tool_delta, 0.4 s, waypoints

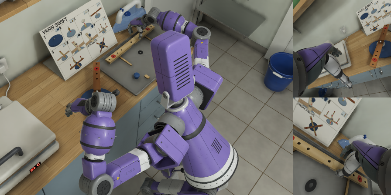R 43 1396 1523, 0 100 0, -78 0 63, 51, tips 15 14 125, 24 79 126, 6 80 126, -10 40 66. L -156 1129 740, 0 100 0, 87 0 -50, 96, tips 15 12 123, 21 -106 124, 4 -106 125, -13 -107 122. Base. Camera 1465, 6 80 60, 100 -8 0

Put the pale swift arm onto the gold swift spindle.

R501501513500500500489t500510499i500495500m500495499r500501500 L500500500 B500500500
